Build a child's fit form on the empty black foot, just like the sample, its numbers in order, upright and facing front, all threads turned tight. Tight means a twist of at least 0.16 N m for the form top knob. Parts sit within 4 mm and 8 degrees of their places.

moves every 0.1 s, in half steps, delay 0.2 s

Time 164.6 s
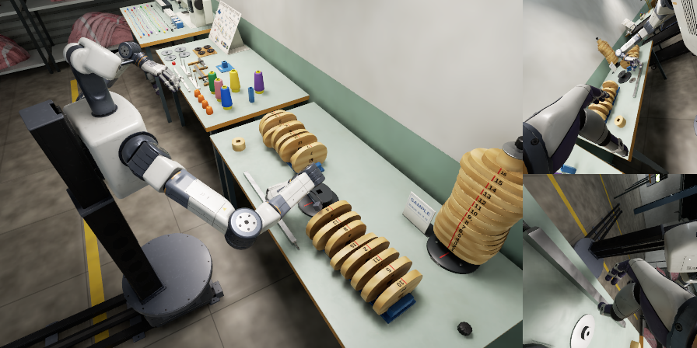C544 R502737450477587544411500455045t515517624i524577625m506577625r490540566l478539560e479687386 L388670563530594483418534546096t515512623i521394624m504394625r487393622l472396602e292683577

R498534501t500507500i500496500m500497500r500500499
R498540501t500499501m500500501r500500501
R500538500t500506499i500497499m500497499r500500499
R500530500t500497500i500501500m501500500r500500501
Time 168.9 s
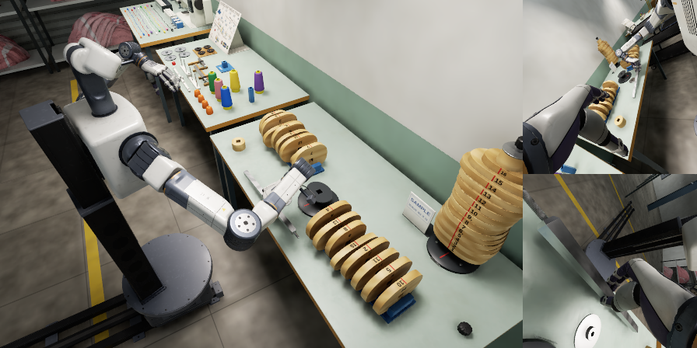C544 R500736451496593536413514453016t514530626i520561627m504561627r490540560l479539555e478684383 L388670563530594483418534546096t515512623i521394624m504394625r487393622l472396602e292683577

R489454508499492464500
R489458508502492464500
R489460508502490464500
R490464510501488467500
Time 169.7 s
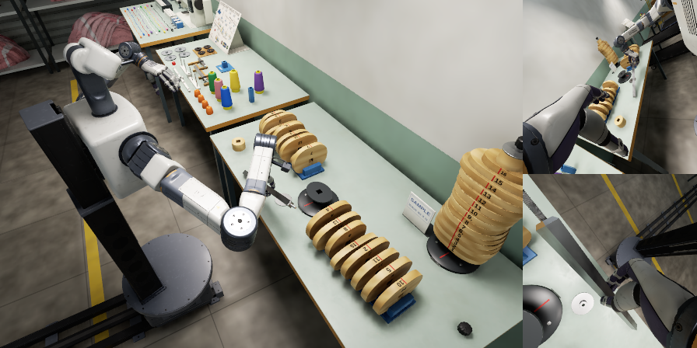C544 R498719455537585538438553442016t514530626i520561627m504561627r490540560l479539555e478675377 L388670563530594483418534546096t515512623i521394624m504394625r487393622l472396602e292683577

R497490502501496492500
R498494501
hold
hold
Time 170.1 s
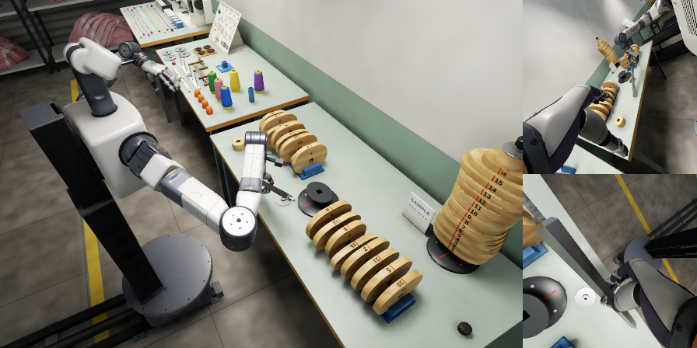C544 R497717456542581540444558441016t514530626i520561627m504562627r490540560l479539555e477673376 L388670563530594483418534546096t515512623i521394624m504394625r487393622l472396602e292683577

hold
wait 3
R503498500502500496500
R508494501501498492500
R514490500502498489500
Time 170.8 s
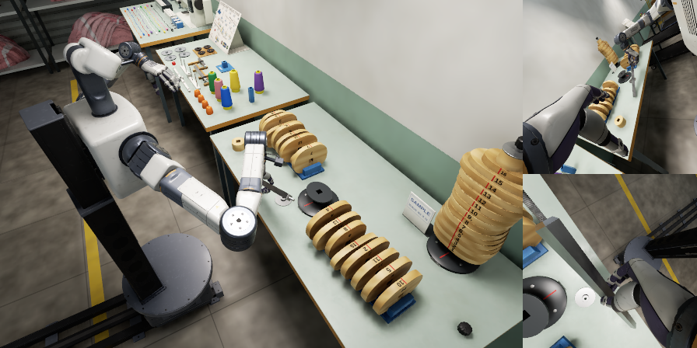C544 R497717456542581540444558441016t514530626i520561627m504562627r490540560l479539555e477673376 L388670563530594483418534546096t515512623i521394624m504394625r487393622l472396602e292683577

R520486498504498485500
R523480488505498479500
R527476479507498478500
R525474470508498480500
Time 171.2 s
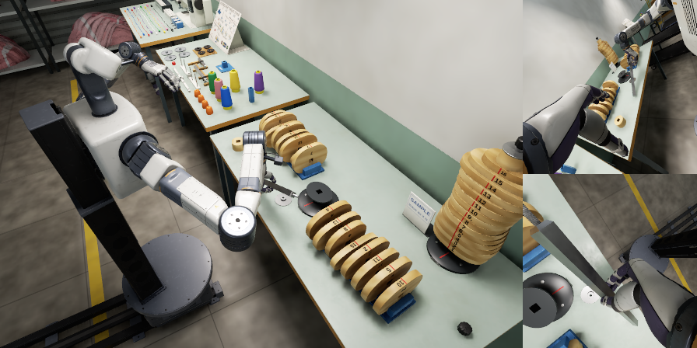C544 R501714456549576543451565442017t513530626i520560627m504562627r490540560l479539555e476670373 L388670563530594483418534546096t515512623i521394624m504394625r487393622l472396602e292683577

R523474467507500483500
R517476468508502487500
R513480474507502490500
R508486480
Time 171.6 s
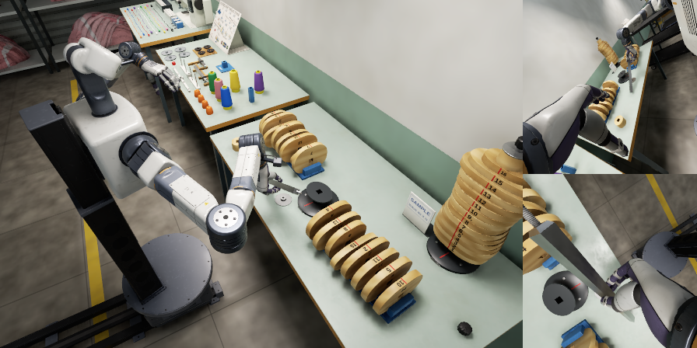C544 R507709450559566546461574445017t513530626i520560627m504562627r490540560l479539555e470655365 L388670563530594483418534546096t515512623i521394624m504394625r487393622l472396602e292683577

R505490487502502496500
hold
hold
hold
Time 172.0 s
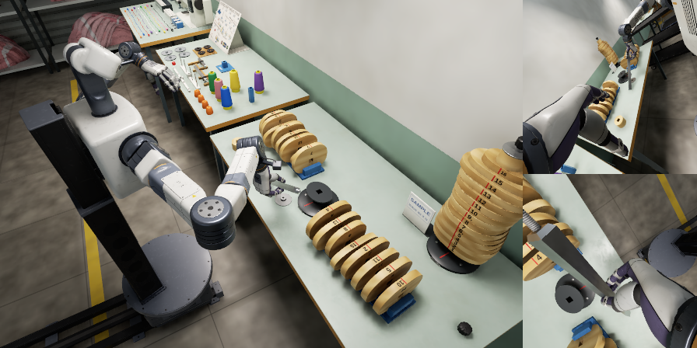C544 R509706446562562547464577447017t513530626i520560627m504563627r490540560l479539555e466647362 L388670563530594483418534546096t515512623i521394624m504394625r487393622l472396602e292683577

hold
R500498500
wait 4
R497504495
R493510490500502503500
R489518481499504506500
